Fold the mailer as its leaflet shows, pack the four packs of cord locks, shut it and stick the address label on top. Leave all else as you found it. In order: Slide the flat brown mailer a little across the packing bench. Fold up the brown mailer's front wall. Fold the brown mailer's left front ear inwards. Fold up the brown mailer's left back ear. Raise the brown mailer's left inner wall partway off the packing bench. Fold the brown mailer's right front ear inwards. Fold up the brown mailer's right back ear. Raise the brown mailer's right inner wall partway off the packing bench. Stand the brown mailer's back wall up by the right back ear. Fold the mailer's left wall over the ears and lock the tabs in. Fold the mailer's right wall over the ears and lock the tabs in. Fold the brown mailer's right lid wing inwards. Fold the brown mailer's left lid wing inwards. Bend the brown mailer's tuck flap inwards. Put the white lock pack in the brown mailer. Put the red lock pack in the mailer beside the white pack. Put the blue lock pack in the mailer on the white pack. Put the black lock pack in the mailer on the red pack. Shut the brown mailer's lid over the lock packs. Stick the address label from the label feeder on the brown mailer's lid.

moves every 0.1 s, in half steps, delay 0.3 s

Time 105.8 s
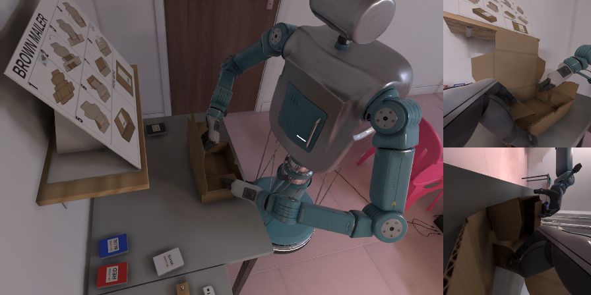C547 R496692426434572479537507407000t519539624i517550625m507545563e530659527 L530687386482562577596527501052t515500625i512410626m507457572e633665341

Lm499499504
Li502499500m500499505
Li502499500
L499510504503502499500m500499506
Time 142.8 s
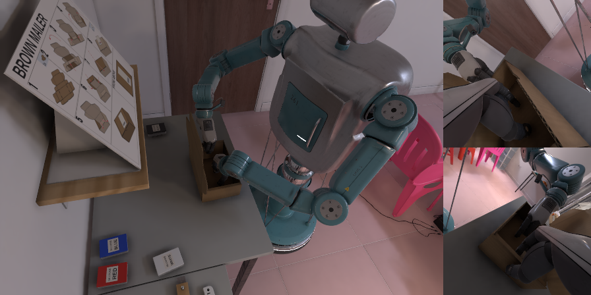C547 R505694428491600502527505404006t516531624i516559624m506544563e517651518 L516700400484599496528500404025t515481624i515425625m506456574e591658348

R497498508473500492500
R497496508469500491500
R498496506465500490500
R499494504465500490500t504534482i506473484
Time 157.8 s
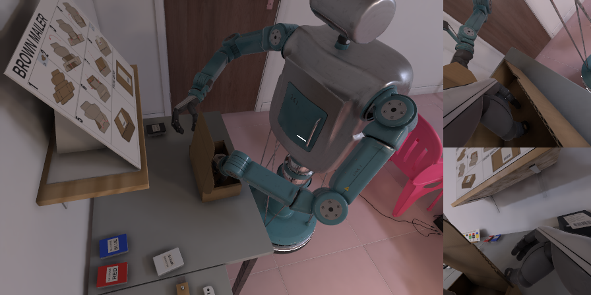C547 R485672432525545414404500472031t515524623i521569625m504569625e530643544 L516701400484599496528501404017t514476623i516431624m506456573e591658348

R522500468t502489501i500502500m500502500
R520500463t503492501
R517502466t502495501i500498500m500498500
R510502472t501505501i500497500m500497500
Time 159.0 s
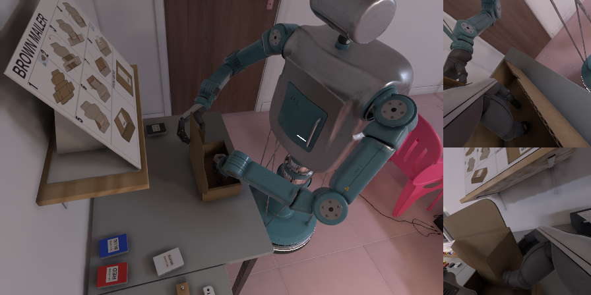C547 R492672420525545414404500472033t515520624i521567625m504569625e534657534 L516701400484599496528501404017t514476623i516431624m506456573e591658348

R496500488t500504500i500497500m500497500
R495500492t500504500i500497500m500497500
R494502494t501504500i500497500m500497500
Rt501504499i500497499m500497499
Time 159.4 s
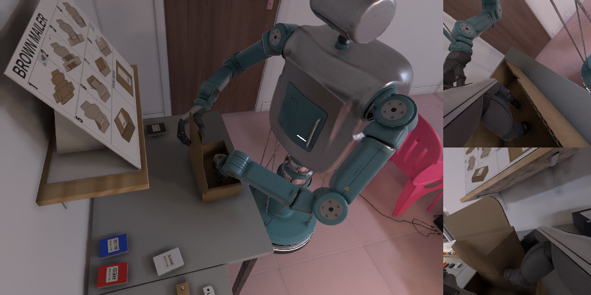C547 R492672417525545414404500472026t515524624i521563625m504565625e534658531 L516701400484599496528501404017t514476623i516431624m506456573e591658348

R495502496t501505499i500497499m500497499
Rt500505499i500496499m500497500
Rt500506499m500498500
Rt500507499i499496500m500498500
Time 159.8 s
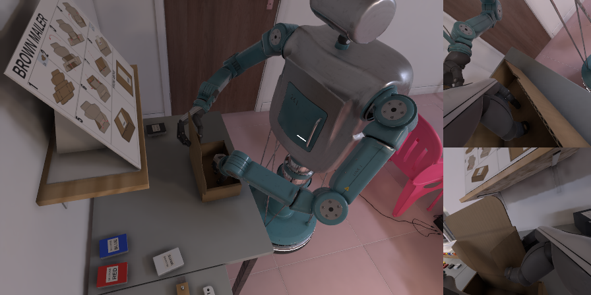C547 R491672416525545414404500472020t515527624i521560624m504562624e533659530 L516701400484599496528501404017t514476623i516431624m506456573e591658348

Rt500508498i499495499m500498499
Rt500509498i499493498m500497499
Rt500507499m500497500
Rt500502500i500497500m500499501
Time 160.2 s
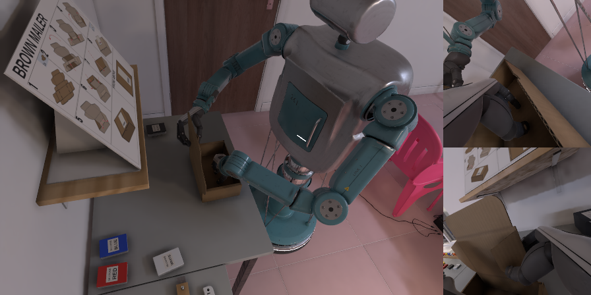C547 R491672416525545414404500472015t515529623i521559625m504559624e533659530 L516701400484599496528501404017t514476623i516431624m506456573e591658348

Rt500501500i500497500m500499501
Rt500502500m500499500
R499502502t500504499i500496499m500498499
R499502504
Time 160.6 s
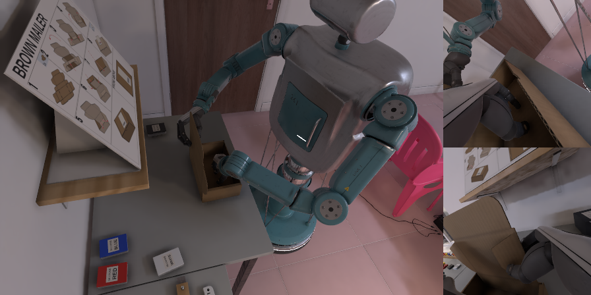C547 R491672416525545414404500472009t515532623i521556624m504557625e533659530 L516701400484599496528501404017t514476623i516431624m506456573e591658348

R499502504m500498500
R500500506
R499500508t500501500i500499500m500499500
R497502508t500499500i499500500m500500499
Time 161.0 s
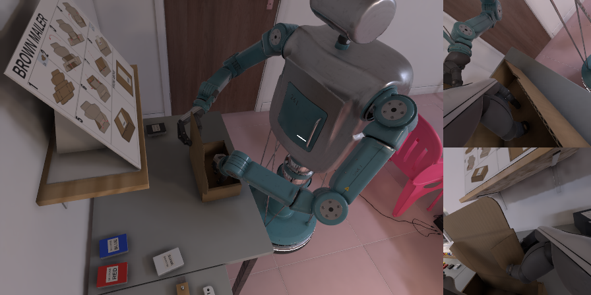C547 R491672416525545414404500472009t515532623i521555625m504556624e533659530 L516701400484599496528501404017t514476623i516431624m506456573e591658348

R498502506t500499500i500501500m500501499
R500502506t500501500i500499500m500499500
R500500506t500501500i500499500m500500499
R498500506t500501499i500500499m500500499
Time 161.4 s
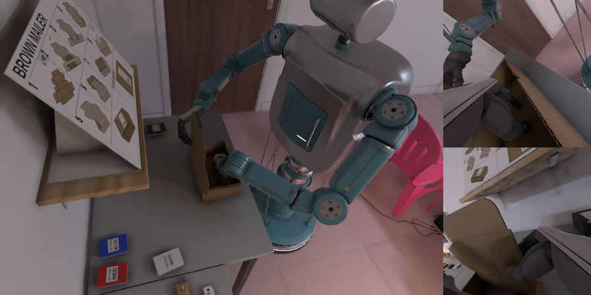C547 R491672418525545414404500472011t515530624i520556625m504557625e533658531 L516701400484599496528501404017t514476623i516431624m506456573e591658348

R498500506t500495499i500509499m500509499
R499500508t500499500i500506499m500506500
Rt500494500i500511499m500509500
R498502506t501494500i500505500m500505500
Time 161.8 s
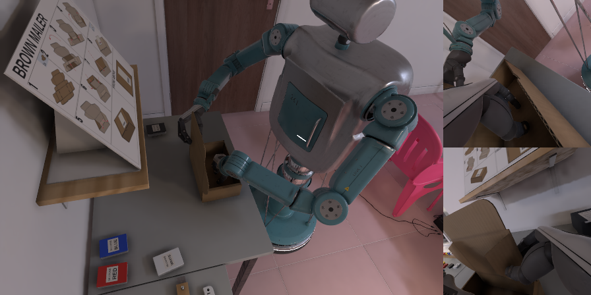C547 R491672419525545414404500472016t515528624i521558625m504559625e533657533 L516701400484599496528501404017t514476623i516431624m506456573e591658348

R494502517t501488500i500509501m500508501e496482518 L503504497
R488500534t501491500i500503501m500504501e492466533 L503486497
R484498556502498501500t500488500i500507501m500508501e486438550 L501448498
R484492573506494502500t500498500i500503500m500503500 L498408499t501502500i500498500m500500501
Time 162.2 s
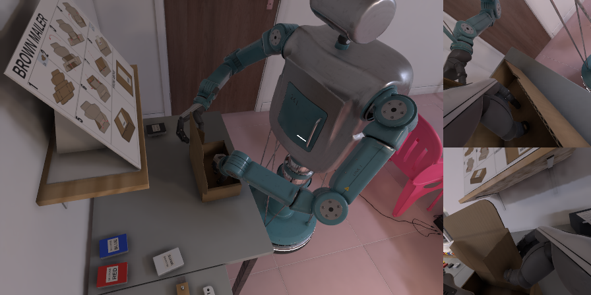C547 R491672421525545414404500472033t515521624i521569625m504569625e534656534 L516701400484599496528501404017t514476623i516431624m506456573e591658348

R493490572511488506500t500496501i500508500m500508500 L501398498500498500500t500502500
R504492559514480509500i500508500m500508500 L502408494501498498500
R511494546515476512500t500499500i500505500m500505500 L504426482504492495500i500499500
R517496536518474515500i500503500m500503500 L510452459509482486500
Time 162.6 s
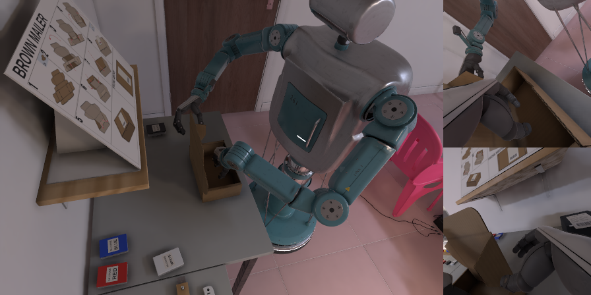C547 R488671434527548416405499469050t515511624i521576626m504576626e531643544 L516687400484599496528500404024t515480624i516426625m506456574e589655345

R529496521521468518500i500502500 L518474438513472481500t500501500
R540496512524460521500 L523484419517464476500
R544496514526456522500t500499500m500502500 L526490405521458471500t500501500i499499500
R546498514525454524500 L528492398522454470500t500501500
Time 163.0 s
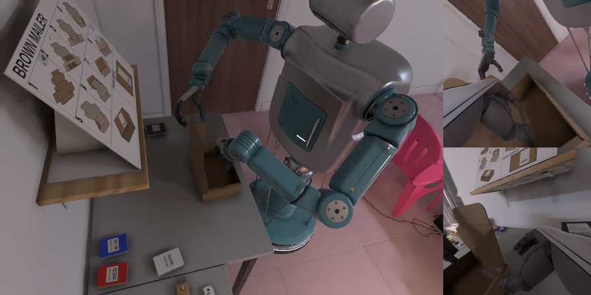C547 R491670443535561429412495453058t515510624i521582626m504583626e526622551 L518674394491600499537502407026t515481624i516425625m506456574e587649341

R545498516525454524500i500501500 L531494396522454470500t500501500i500498500
R544496514527456525500 L524494403522454470500t500501500
R543498509527456527500 L517494411525454473500
R541500498521456529500 L502496429529456479500
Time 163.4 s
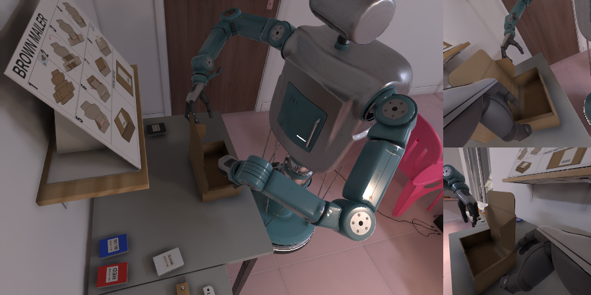C547 R501670447542578454433493426060t515510624i521584626m504584626e526619552 L525671374509599514565505424027t515482624i515424625m506456574e598648333

R538500484517456530500 L489498447535458485500
R532502465514458533500 L479502463538458488500
R525502449511460536500 L474502467538456490500
R524502440505458538500 L474504467538456490500
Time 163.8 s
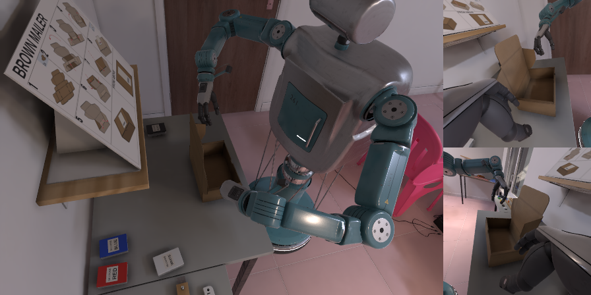C547 R510670449534592482461496408060t515509624i521584626m504585626e524619550 L527670358518590539587504450028t515483624i515423625m506456574e606647328

R522504438505458538500e459540430 L475504468539456493500
R521506435504460537500 L477504470539456493500
R518506432502462537500 L476502472539458493500
R511510421499468533500 L479502475534462493500
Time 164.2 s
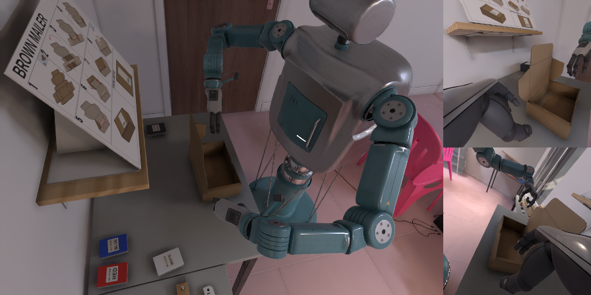C547 R514671439512599496492497400060t515509624i521584626m504585626e516629539 L522670352507574567598506482028t515483624i515423625m506456574e609650329

R503516410494474530500 L484502479528470493500
R498526410491480524500 L491502488517482495500
R497538420493484521500
R497564448495490513500
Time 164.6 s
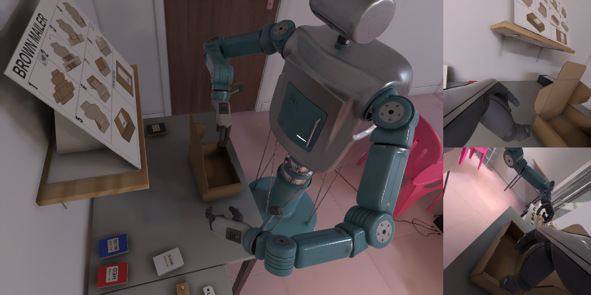C547 R516673423487599496518499402060t515509624i521584626m504585626e509637521 L516669347489554584599502512028t515483624i515423625m506456574e613654331

R499590478 L500500500
R499598497
R499592502498500499500
R501572503
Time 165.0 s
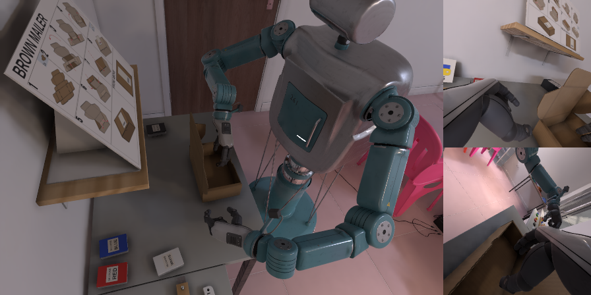C547 R515684409475596491529498404060t515509624i521584626m504585626e509645507 L515669346485550585598500518028t515483624i515423625m506456574e614655332

R501548503
R500522500
hold
R497520503
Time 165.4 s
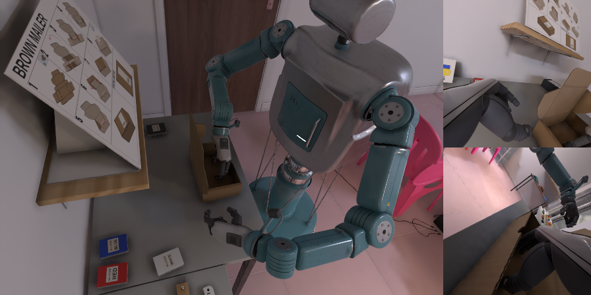C547 R515700409475596489529497404061t515508624i521584626m504585626e514652508 L516669346485550585598500518028t515483624i515423625m506456574e614655332

Ri501501500
Rt501503501
Rt502503501i501502500
Rt502504501
R496520505 L496502499
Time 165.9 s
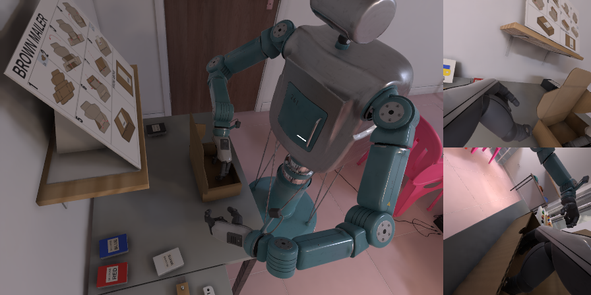C547 R516700408475596490529497404062t514507624i520583625m504585626e514652507 L516669346485550585598500517028t515483624i515423625m506456574e614655332

Rt502504501i502502500
hold
Rt502504501i502502500
Rt502504500
Ri500498500m501499500 Lt500501500
Rt501508499i500494500m501497499 Lt500506501i501494501m499500508
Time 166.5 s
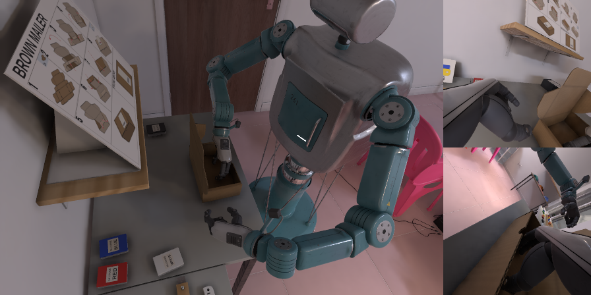C547 R516700409474596490528498404062t515508625i521584625m504585626e514652507 L516669346485550585598500517028t515483624i515423625m506456574e614655332

Rt501514499i499491500m500495499 Lt500515501i502485501m498491529
Rt501515499i500491500 Lt500523500i505476500m498463546
Rt502516499 Lt501523498i505479498m498441539
Li504488498m500455521
Lm501474503
Lt500502499m500488499
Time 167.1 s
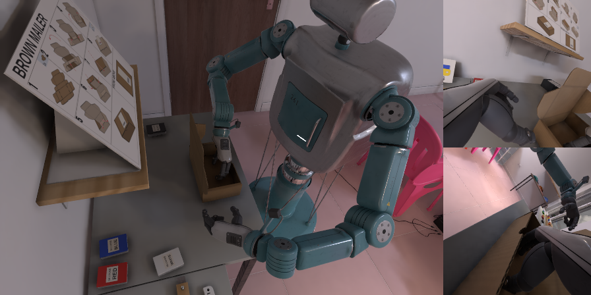C547 R516700408475596489529497404055t513512624i521583625m504580625e514652507 L516669346485550585598500517056t515498626i518407626m504446606e614655332

hold
Rt502500500i500497500m500501500 L496502501500498500500t500496501i500505501m500505500
Rt502496501i500499500m500502500 L489502502t500491501i500511501m500512500
Rt502494501i500501500m500503500 L483502505502498501500t500486501i500513500m500512500
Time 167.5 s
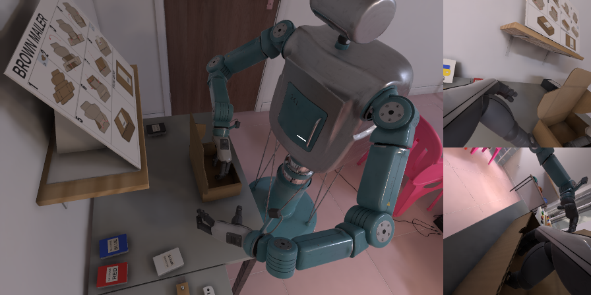C547 R516700408475596488529496404045t513520623i521580625m504580625e514652508 L516669346485550585598500517096t516512623i521395624m504397625e614655332

Rt502493501i500502500 L482502504502496501500t499486501i500511500m500512500
Rt502492501 L481504506t499487500i500511500m500512500
Rt502491502i501503501m500501501 L481504506502496501500t500488500i500512500m500512500
Rm500501501 L482504504t500489500i500511500m500512500
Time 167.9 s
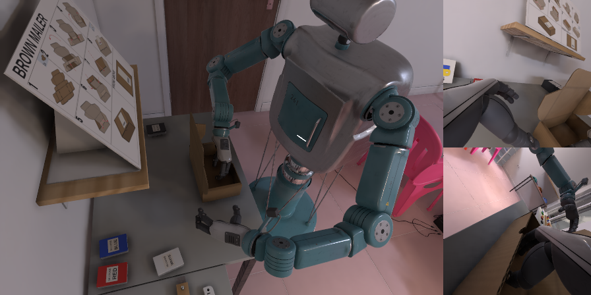C547 R516700408475596488529496404045t513521623i521580625m504581625e514652508 L514669346484549585598500519082t516503624i521406626m504405625e613655333

Rt502490501 L482504504t500489500i500512500m500512500
Ri500504500m500501500 L480504503502496501500t500490500i500512500m500512500
L482504504t500490500i500513500m500512500
L482504504t500490500i500512500m500512500
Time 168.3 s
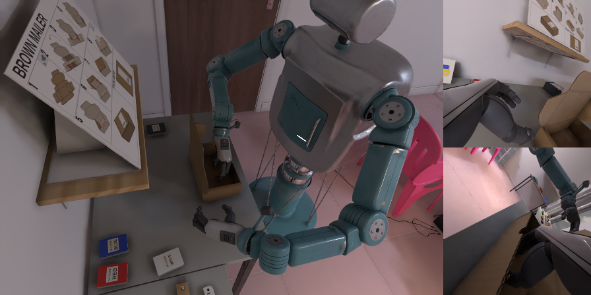C547 R516700408475596488529496404046t513521624i521579625m504583625e514652508 L510670348481548586598500521052t515487625i521421625m504420625e610656334

Rt502491501 L481504506501498498500t500489500i500506500m500505500
L481504506503496499500t500499500
L482504504502496501500t501495498i500505498m500503499
L482504504t500497500i500501500m500502500
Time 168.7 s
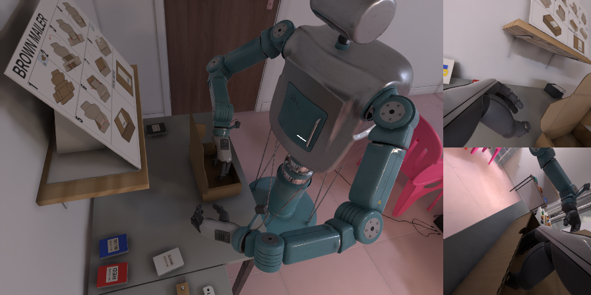C547 R516700408475596488529496404049t513518623i520580625m504584625e514652508 L506670348480548586597501523024t515475625i521436626m504436626e607656335

L482504504500496500500t500495499i500503499m500501499
L482502504t500501500i500498500m500500501
L482504504502496501500t500499500i500499500
L481504506t500500501
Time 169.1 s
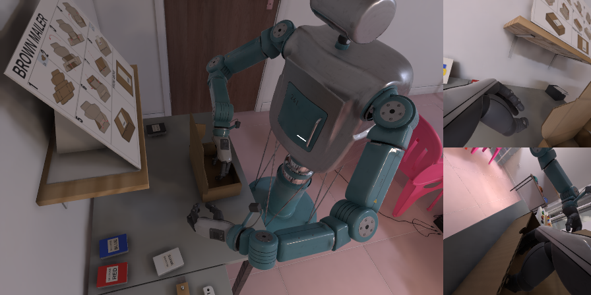C547 R516700408475596489529497404055t512513624i520580625m504584625e514652508 L503671350478547586597500525013t515468624i521441625m504440625e604656336

L483504513502498501500
L487502523i500499500m500501499
L492504535t500499500i500501500
L494504545500498500500i500500501
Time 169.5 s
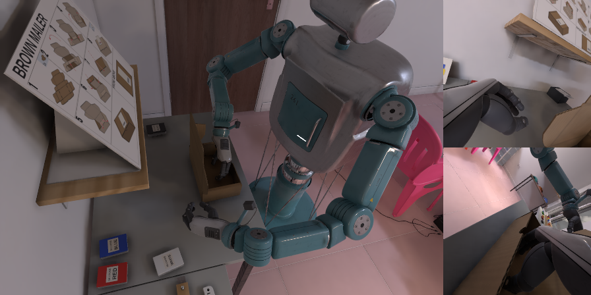C547 R516700408475596489529496404057t512511624i520581625m504584625e514652508 L499671351476546586596500527013t515467624i521440625m504439626e602656338

L494504551t500495499i500502500m500502500
L495504543t500498500i500501500m500501500
L496504522i500502500
L498500506i500501500
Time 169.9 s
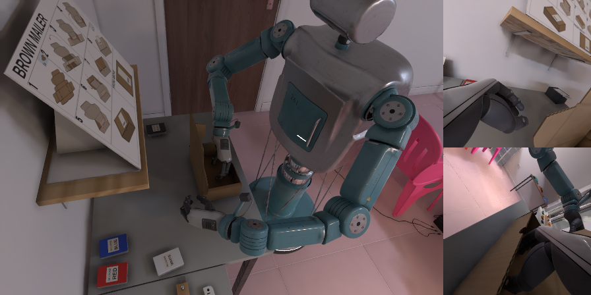C547 R516700408475596489529496404057t512511624i520581625m504584625e514652508 L497672358475545585596500528012t515467625i521440625m504440625e602658340

hold
hold
hold
hold
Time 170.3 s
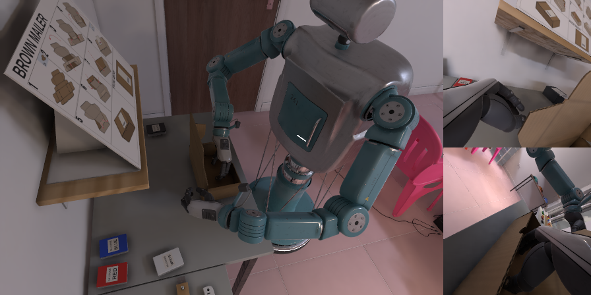C547 R516700408475596489529497404057t512511624i520581625m504584625e514652508 L497672364474545585596500529008t515465625i521441626m504442625e603660341

L499504497
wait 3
L517502500t500503500i500497500m500497500
L532502499e535502485
L529502502t500506500i500495500m500495500e531502486
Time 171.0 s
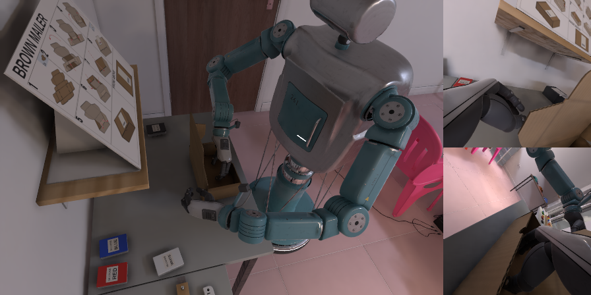C547 R516700408475596489529497404057t512511624i520581625m504584625e514652508 L497672364474545585596500528008t515465625i521442625m504442625e603660341

L515500505t500504500i500498500m500498500
L510502508t500508500i500495500m500495500
L508500507t500506500i500498500m500498500
L508500507t500511500i500494500m500494500
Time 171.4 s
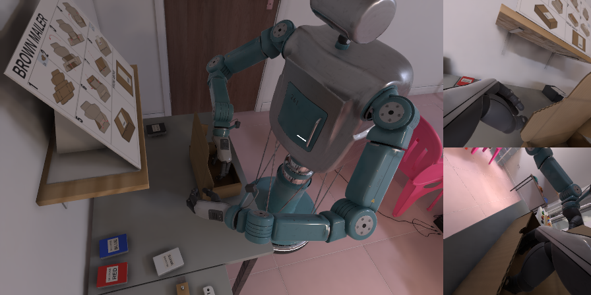C547 R516700408475596489529497404057t512511624i520580625m504584625e514652508 L502672364474545585596501529014t515467624i521438625m504438625e608660339

L507502509t501508500i500498500m500498500
L507502511t501512499i500494500m500494500
L503502514t501508500i500497500m500497500
L503500516t501513500i500493500m500494500
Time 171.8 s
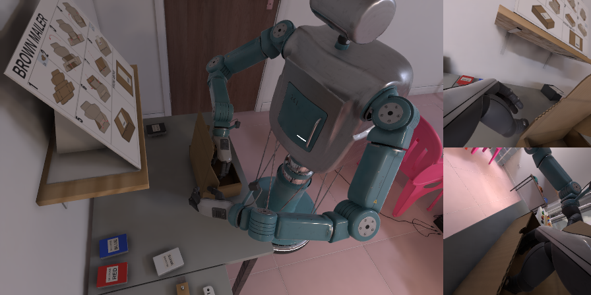C547 R516700408475596489529496404057t512511624i520581625m504584625e514652508 L504672365474545585596500528024t514473624i521434625m504434625e610661339

L503500520t502511501i500496500
L502502530t502513500i500495500m500494500
L500502540t503509501i500499500m500499500
L496502541
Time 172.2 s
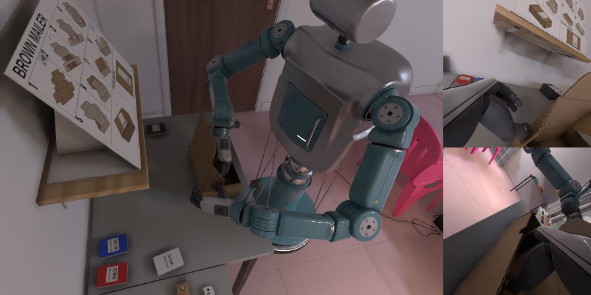C547 R516700408475596489529497404057t512511624i520580625m504584625e514652508 L505672368474545585596501529036t514479623i521428625m504428625e612662339

L493502536t502503501i500503500m500503500
L492502529t501495501i500504500m500503500
L492500523t500491500i500505500m500505500
L491500518t500498500i500501500m500500501
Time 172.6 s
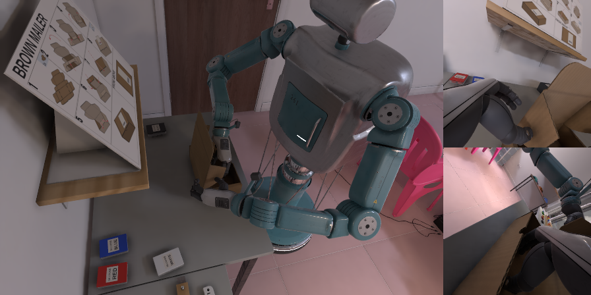C547 R516700408475596489529497404057t512511624i520580625m504584625e514652508 L505672374474546585596501528048t515488624i521425625m504425625e612663341

L491502514t500495500i500503500m500502500
L491502512t501494499i500504499m500502499
L491502512i500505499m500503499
L490502509t501494499i500504499m500503499
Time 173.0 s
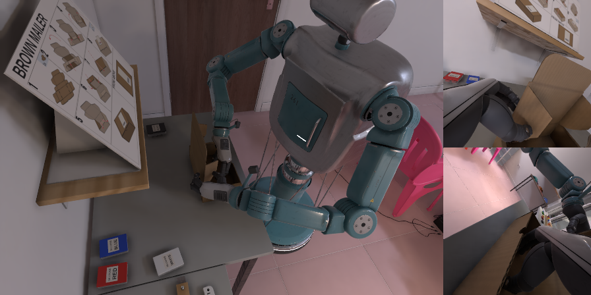C547 R516700408475596489529497404057t512511624i520580625m504584625e514652508 L504672379475545585596500528039t515483624i521429625m504429625e611664343

L489502507t500496500
L489502507i500502500m500502500
L491502507t500498500m500502500
L492502505t500497500i500502500m500502500
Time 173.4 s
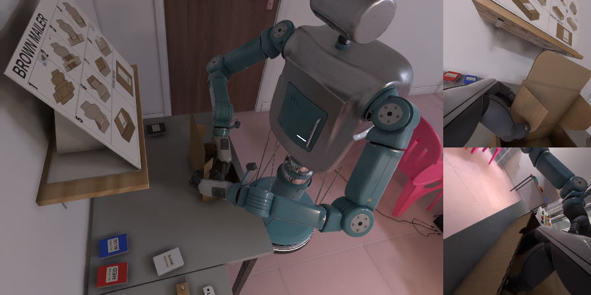C547 R516700408475596489529497404057t512511624i520580625m504584625e514652508 L503672382475545585596500528030t515478623i521434624m504431625e610665344

L490502503m500502500
Lt501497500i500502500
L496502501t501497500i500502500m500502500
Li500502500m500502500
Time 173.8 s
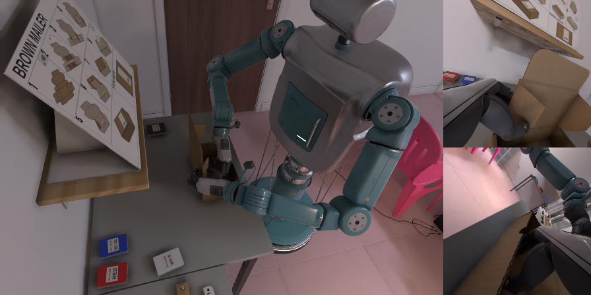C547 R516700408475596489529497404057t512511624i520580625m504584625e514652508 L501672383475545585596500528026t515475623i521436624m504434624e608665345

Lt501497500i500502500m500502500
Li500502500m500502500
Lt500497500i500502500m500502500
Lt500495499i500503499m500502500
